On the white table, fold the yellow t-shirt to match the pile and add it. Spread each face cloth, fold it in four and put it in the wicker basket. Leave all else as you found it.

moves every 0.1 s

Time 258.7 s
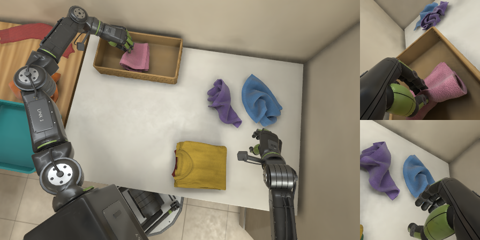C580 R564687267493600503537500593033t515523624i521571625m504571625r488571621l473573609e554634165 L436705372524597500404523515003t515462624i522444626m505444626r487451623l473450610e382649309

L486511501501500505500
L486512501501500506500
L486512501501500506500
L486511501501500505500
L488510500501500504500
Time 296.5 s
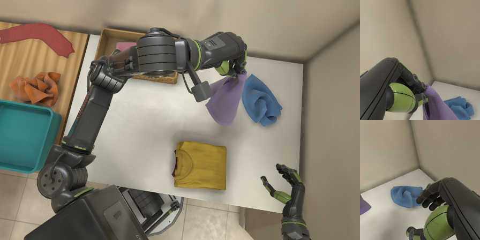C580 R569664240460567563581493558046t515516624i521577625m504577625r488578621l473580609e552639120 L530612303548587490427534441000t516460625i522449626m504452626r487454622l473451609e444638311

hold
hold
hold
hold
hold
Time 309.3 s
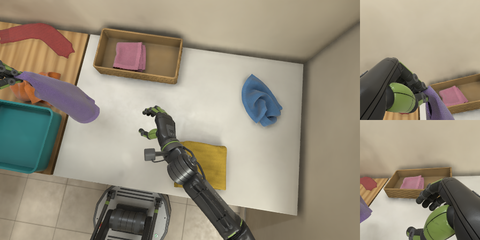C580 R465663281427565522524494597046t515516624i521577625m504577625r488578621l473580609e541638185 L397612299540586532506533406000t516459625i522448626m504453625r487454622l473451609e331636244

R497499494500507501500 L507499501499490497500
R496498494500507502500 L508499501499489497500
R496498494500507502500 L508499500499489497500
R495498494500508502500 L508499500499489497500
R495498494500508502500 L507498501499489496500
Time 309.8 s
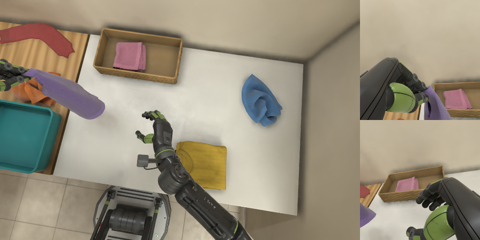C580 R463663278429562532538495592046t515516624i521577625m504577625r488578621l473580609e542640184 L402612300538584538526530408000t516458624i522448626m504453625r487454622l473451609e337634246

R495498494500508501500 L507498501500489496500
R495499495500508501500 L507499500500489497500
R494498495501507502500 L508499500500489497500
R494499495501507502500 L508499501500489497500
R495499495500508501500e496497507 L508499501500489497500
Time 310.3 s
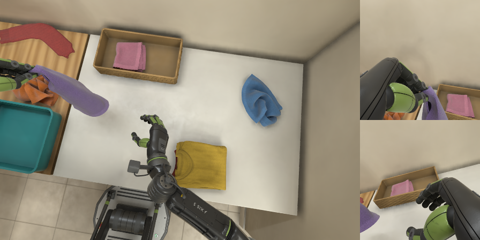C580 R461663276432560543551496586046t515516624i521577625m504577625r488578621l473580609e541641186 L406611302535582545546527416000t516458624i523448626m504453625r487454622l473451609e345632247

R494499496500508501500e496497508 L507499500500489497500e516493502
R494498496500507501500 L507499500500488496500e514492501
R494498496501507501500 L507498500500488496500
R494501496500508501500 L508500501500489497500
R494499497500508501500 L508499501501489497500
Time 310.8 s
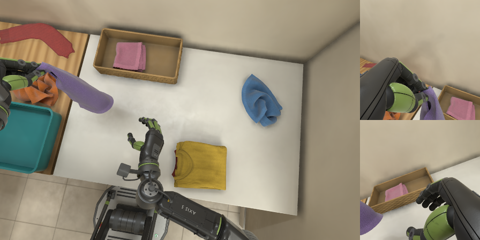C580 R459663275438559552563497578046t515516624i521577625m504577625r488578621l473580609e539641191 L411611303530580552565524427000t516458624i523448626m504454625r487454622l473451609e354628248

R493498497501508501500 L508499500501489497500
R493499497501508501500 L507499500501489497500e514489498
R493499496501507501500 L507499500501489496500e509481496
R492499496500507501500 L507499501501488496500e508477494
R492499497500508501500 L507499500501488497500e511477493
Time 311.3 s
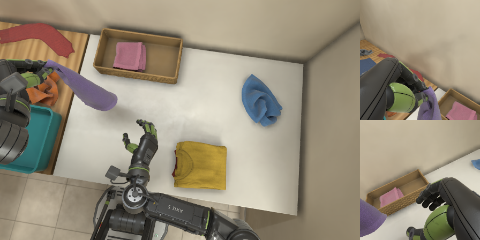C580 R456662274445557561573498568046t515516624i521577625m504577625r488578621l473580609e535641198 L415611304522577559580520443000t516458624i523447626m504454625r487454622l473451609e360621246

R492500498501508501500 L507500500501489497500e513479493
R492499498501508501500 L507499501501489496500e514481492
R492499498500508501500 L508499501501489496500e517482492
R491498498501508501500 L507499500501488497500e519484491
R491499498501508501500 L507499500501488497500e521486491
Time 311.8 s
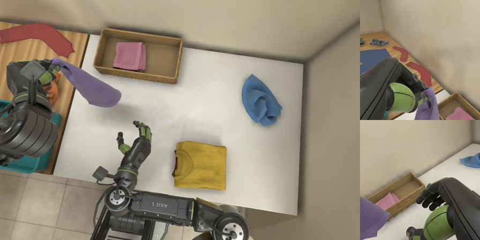C580 R452662274453555570583499556046t515516624i521577625m504577625r488578621l473580609e527641207 L419612305514575565591516462000t516458624i523447626m504454625r487454622l473451609e369611242

R491500498500507501500 L508499500502489497500e522489491
R492499498500507500500 L507498500502490497500e523491492
R493499499501507500500 L506499500501490497500e522494492
R493498499501506501500 L505499500501491498500e520495491
R493499499501505501500 L504499500501493498500e519497493
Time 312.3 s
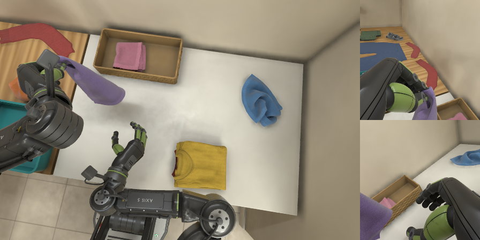C580 R449662273461553575589500546046t515516624i521577625m504577625r488578621l473580609e519642214 L423612306505573568597512480000t515457624i523447626m504453625r487454622l473451609e380606238

R494499499500504500500 L504499500501494498500e516499494
R495499499500503500500 L503498499502495499500
R496498499500503500500 L501499499501496499500
R497499499 L501499499501497499500
R497499499500501500500
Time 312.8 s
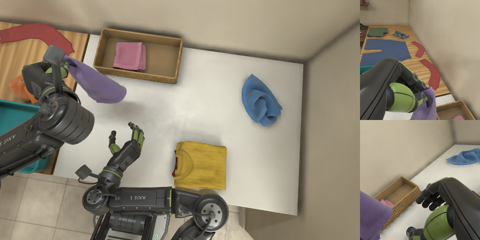C580 R448662274465553577591500541046t515516624i521577625m504577625r488578621l473580609e515642217 L425611307501571570599511487000t515457624i523447626m504453625r487454622l473451609e386606235

L499499499500499500500
hold
hold
hold
hold
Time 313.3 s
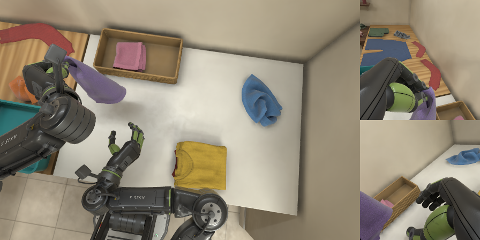C580 R447663273465553577591500541046t515516624i521577625m504577625r488578621l473580609e515642218 L425611307501572570599511488000t515457624i523447626m504453625r487454622l473451609e387606235

R499499500 L498499499
hold
L498499499
hold
hold
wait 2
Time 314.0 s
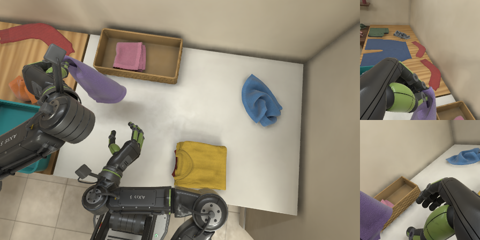C580 R447663274465553577591500541046t515516624i521577625m504577625r488578621l473580609e515642218 L424611307501572570599511488000t515457624i523447626m504453625r487454622l473451609e387606235

hold
hold
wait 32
R498499500499499499500t500502500m500499500r500498500l500498500
R497500500498498499500t500507500i500497500m500498500
R496501500497497498500t500501500i501500500m500499500
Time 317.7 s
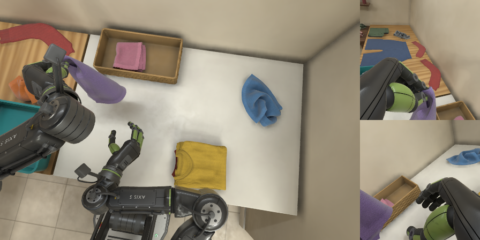C580 R447663274465555576591500542043t515519624i521576625m504576625r488577621l473578609e515642218 L424611307501572570599511488000t515457624i523447626m504453625r487454622l473451609e387606235

R496502501496496497500i500499500m500499500
R496503502495495497500t500498500
R495504502494494496500
R494504502493493495500
R493504502493493494500
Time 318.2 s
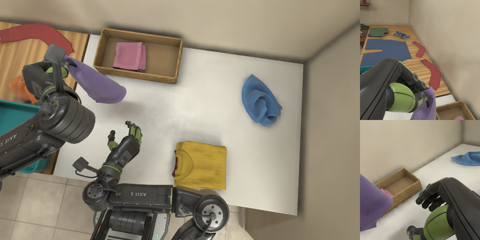C580 R445665275462564566586499551042t515518624i521575625m504575625r488576621l473578609e515640217 L424611307501572570599511488000t515457624i523447626m504453625r487454622l473451609e387606235

R493505503492492494500
R492505503491491493500e497492501
R491505503491490492500e495490502
R490505503491490491500
R490505504491490490500
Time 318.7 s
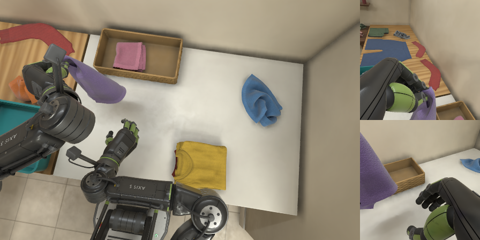C580 R441669276462579548576496565042t515518624i521575625m504575625r488576621l473578609e513637218 L424611307501572570599511488000t515457624i523447626m504453625r487454622l473451609e387606235

R490505504491490490500
R489504504491490490500
R489503504492490490500
R489502504493491489500
R489502504493491489500
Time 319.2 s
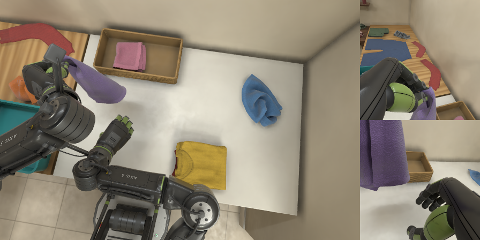C580 R436673278472592529562494578042t515518624i521575625m504575625r488576621l473578609e507633222 L424612307501572570599511488000t515457624i523447626m504453625r487454622l473451609e387606235

R488501503493491488500
R488501503494491488500
R488501503495491488500e480490507
R488501504495491488500e481490506
R487500503495491488500e479491506
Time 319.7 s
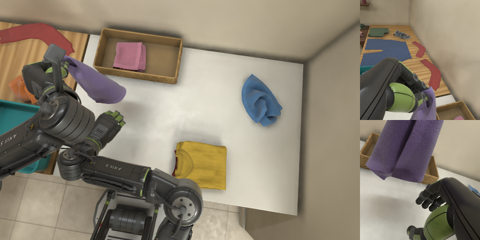C580 R431674280488598516547491588042t515518624i521575625m504575625r488576621l473578609e497628225 L424612307501572570599511488000t515457624i523447626m504453625r487454622l473451609e387606235

R486501503496491487500
R486500503497491487500
R487501502497491487500
R487501502497492487500
R487500503498492487500
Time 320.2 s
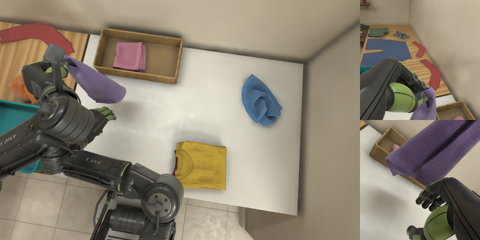C580 R424676282512599508528488595042t515518624i521575625m504575625r488576621l473578609e485625228 L424611307501572570599511488000t515457624i523447626m504453625r487454622l473451609e387606235

R487500503499492487500
R487500503499492487500
R487500503499492487500
R488500503499492487500e480506503
R489499503499492486500e480512504
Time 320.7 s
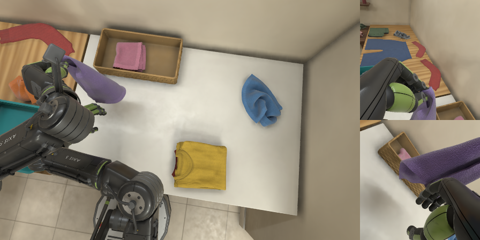C580 R418676284535593510510486599042t515518624i521575625m504575625r488576621l473578609e472624230 L424611307501572570599511488000t515457624i523447627m504453625r487454622l473451609e387606235

R489499503499492486500e480512503
R489498504500492486500e481512502
R490497505500492487500e480511502
R490495505501492487500e482510501
R490494506501493487500e481509500
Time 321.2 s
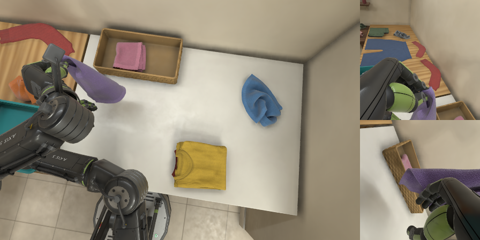C580 R413674287556582516492486599042t515518624i521575625m504575625r488576621l473578609e462630231 L424612307501572570599511488000t515457624i523447627m504453625r487454622l473451609e387606235

R491493506502493487500e482509500
R492493506502493487500e486508499
R493494506502493488500e487506499
R495493506502494490500e490503499
R496493505503495491500e492503499
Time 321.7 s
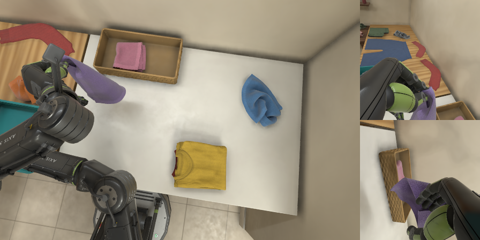C580 R410671291570567526477487596042t515518624i521575625m504575625r488576621l473578609e455633230 L424611307501572570599510488000t515457624i523447627m504453625r487454622l473451609e387606235

R496494504503496492500e493504499
R496495503502496494500e494506500
R497495503502497495500e495506500
R498497502501498496500e495506500
R499497501501498496500
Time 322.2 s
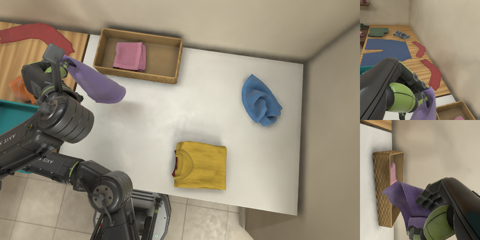C580 R408668294575557533469486594042t515518624i521575625m504575625r488576621l473578609e451636230 L424612307501572570599510488000t515457624i523447627m504453625r487454622l473451609e387606235

hold
R500498499
hold
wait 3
R502499499
hold
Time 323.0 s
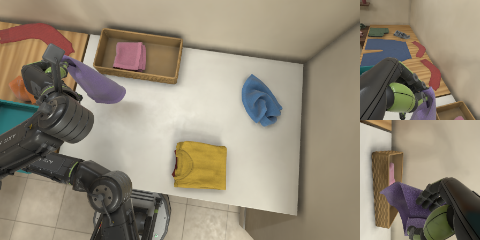C580 R408668294576555534468486594042t515518624i521575625m504575625r488576621l473578609e451636230 L424611307501572570599510488000t515457624i523447627m504453625r487454622l473451609e387606235

hold
hold
R503499502
R505500506
R506500508500501500500
R506500508
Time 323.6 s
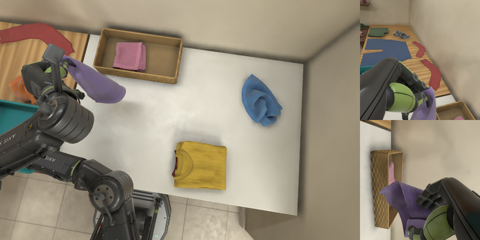C580 R410668297576555534469486594042t515518624i521575625m504575625r488576621l473578609e452636230 L424611307501572570599510488000t515457624i523447627m504453625r487454622l473451609e387606235

R505499507
R505499507501501500500e502508500
R505499506e500511501
R505500504500501500500e500509501
R505499503
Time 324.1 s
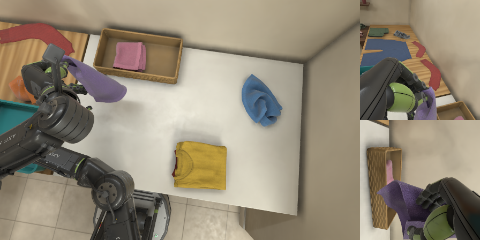C580 R412668301577555533470486594042t515518624i521575625m504575625r488576621l473578609e452639230 L424611307501572570599511488000t515457624i523447627m504453625r487454622l473451609e387606235

R505500503500501500500
R505500503
R504499503
hold
hold
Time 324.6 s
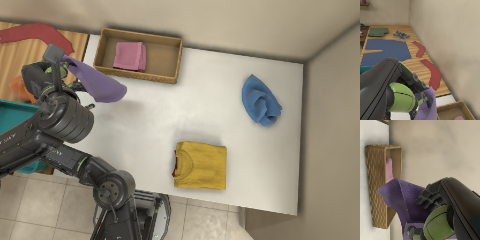C580 R414669303577555532471486595042t515518624i521575625m504575625r488576621l473578609e453640230 L424612307501572570599511488000t515457624i523447627m504453625r487454622l473451609e386606235

hold
R501498499
hold
hold
hold
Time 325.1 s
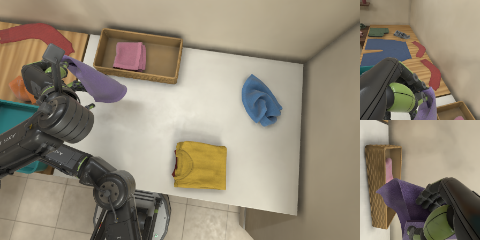C580 R414669303577555532471486595042t515518624i521575625m504575625r488576621l473578609e453640230 L424611307501572570599510488000t515457624i523447627m504453625r487454622l473451609e386606235

hold
hold
hold
R504499498500501500500
R507499498
R508500499500501500500
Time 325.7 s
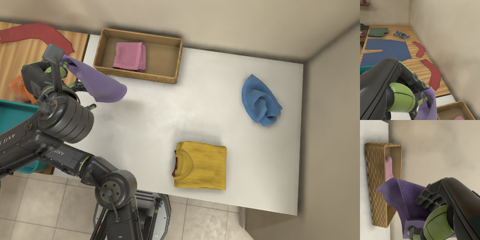C580 R416669303577555531472486595042t515518624i521575625m504575625r488576621l473578609e454640231 L424611307501572570599510488000t515457624i523447627m504453625r487454622l473451609e386606235

R508499499
R508499498500501500500
R508499498
R508499499500501500500
R508499499500501500500
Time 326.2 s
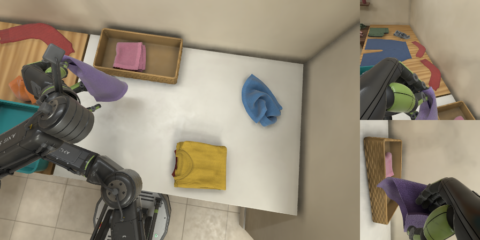C580 R420669303578555530473486595042t515518624i521575625m504575625r488576621l473578609e458640231 L424611307501572570599511488000t515457624i523447627m504453625r487454622l473451609e386606235

R508499498500501500500
R508499498500501500500
R505499499
hold
hold
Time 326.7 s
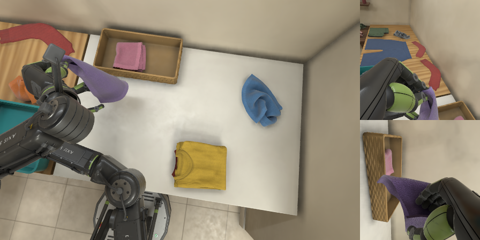C580 R422669303578555529474486596042t515518624i521575625m504575625r488576621l473578609e460640232 L424611307501572570599511488000t515457624i523447627m504453625r487454622l473451609e386606235

hold
hold
hold
hold
hold
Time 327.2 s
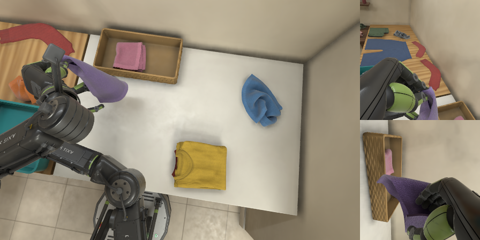C580 R422669303578555529474486596042t515518624i521575625m504575625r488576621l473578609e460640232 L424611307501572570599511488000t515457624i523447627m504453625r487454622l473451609e386606235

hold
R501499498 Li494533482
R503499498500501500500
R506499497500502500500
R507499497500503500500
R507499496500503500500
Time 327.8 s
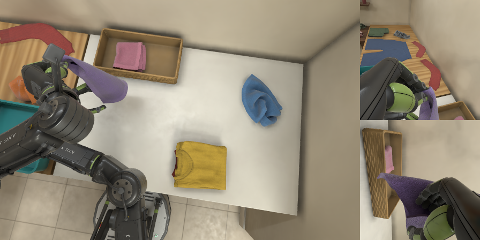C580 R424669302579555526477487596042t515518624i521575625m504575625r488576621l473578609e461640232 L424611307501572570599511488000t515457624i523447626m504454625r487454622l473451609e386606235

R507499496
R507499496501502500500
R507499497501503500500
R506500497500503500500
R504499498
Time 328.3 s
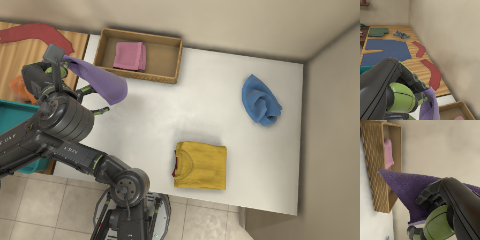C580 R428669300580555523481486597042t515518624i521575625m504575625r488576621l473578609e463640232 L424611307501572570599511488000t515457624i523447626m504454625r487454622l473451609e386606235

hold
hold
hold
hold
hold
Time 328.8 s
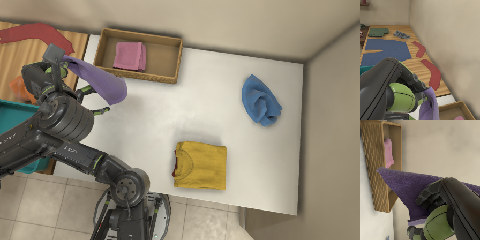C580 R428669300580555523481486597042t515518624i521575625m504575625r488576621l473578609e463640232 L424611307501572570599511488000t515457624i523447626m504454625r487454622l473451609e386606235

hold
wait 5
R500499496
R500499494
R501499494
R500499494
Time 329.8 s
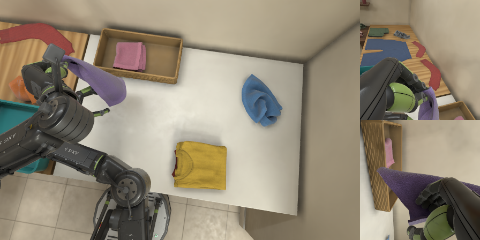C580 R428669299580555523481486597042t515518624i521575625m504575625r488576621l473578609e464640232 L424611307501572570599511488000t515457624i523447626m504454625r487454622l473451609e386606235

R500499494
R500499494
Re500498500
hold
hold
